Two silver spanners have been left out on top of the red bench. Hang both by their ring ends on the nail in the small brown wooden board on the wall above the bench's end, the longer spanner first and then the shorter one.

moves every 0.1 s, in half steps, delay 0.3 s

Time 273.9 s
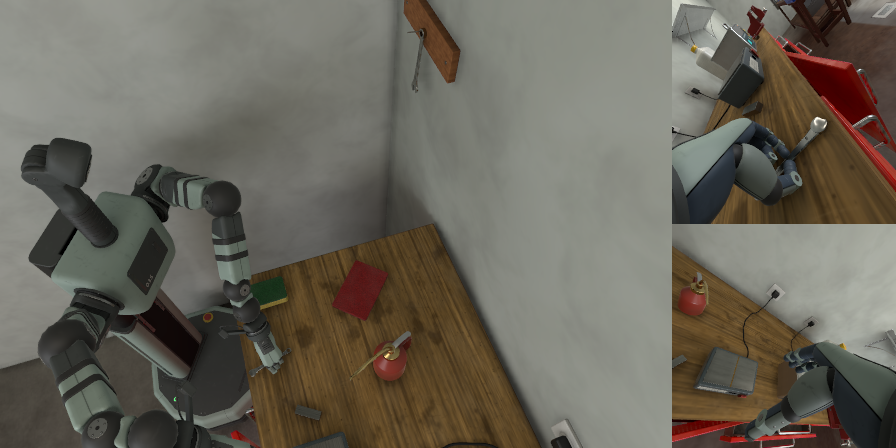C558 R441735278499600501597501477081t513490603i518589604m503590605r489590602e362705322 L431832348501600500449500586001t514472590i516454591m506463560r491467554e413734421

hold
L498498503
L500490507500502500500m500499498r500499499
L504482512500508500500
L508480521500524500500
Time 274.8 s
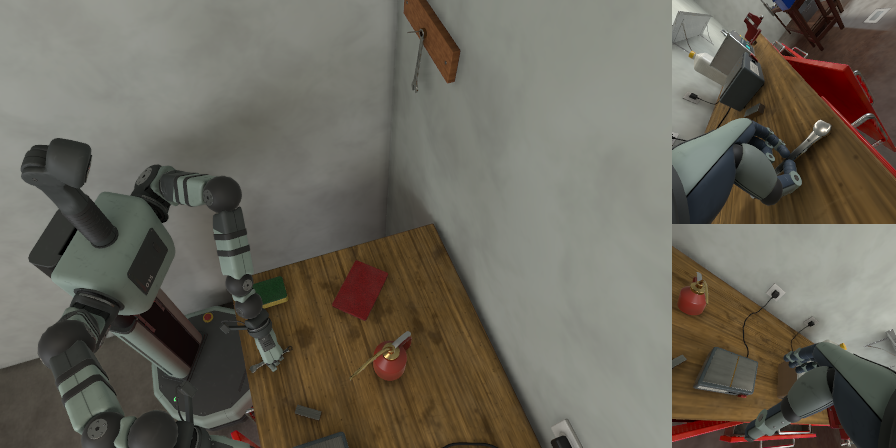C558 R441735278499600501597501477081t513490603i518589604m503590605r489590602e362705322 L432830350501600500456500590001t514472591i516454591m506462554r491466550e413732424

L501500505499554502500
L500498504500554500500
L500498507500554500500
L503496511500554500500
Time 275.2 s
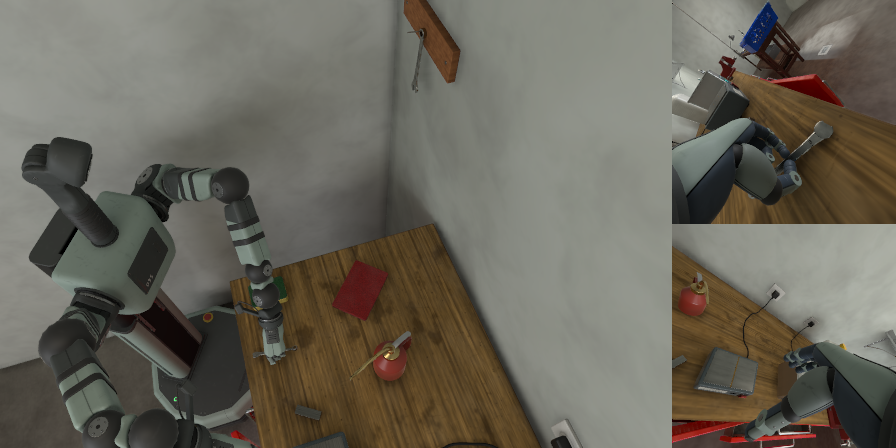C558 R441735278499600501597501477081t513490603i518589604m503590605r489590602e362705322 L434829354500600500493500600000t514472591i516455591m506462554r491465549e417734430

L502498515500554500500
L507500523500552500500t502495498i500502500
L509504527502548501500
L511512525502530501500
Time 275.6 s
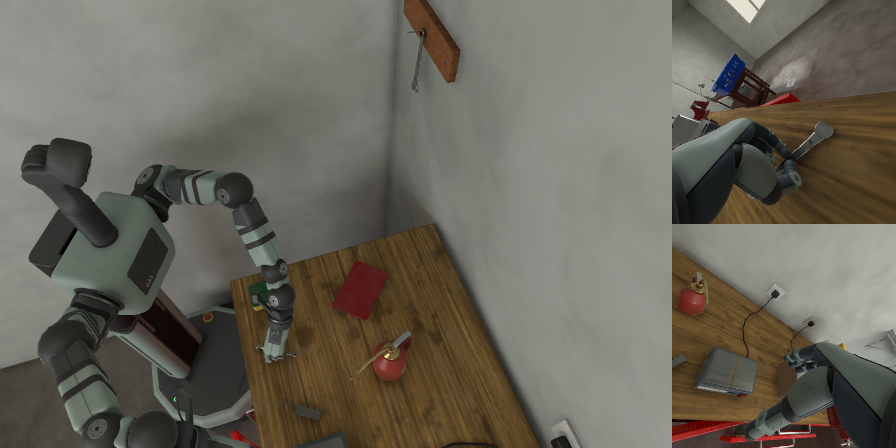C558 R441735278499600501597501477081t513490603i518589604m503590605r489590602e362705322 L435829355500600500532500595000t514472591i516455591m506462554r491465549e419738429

L505518519500512500500
L502514513
hold
hold
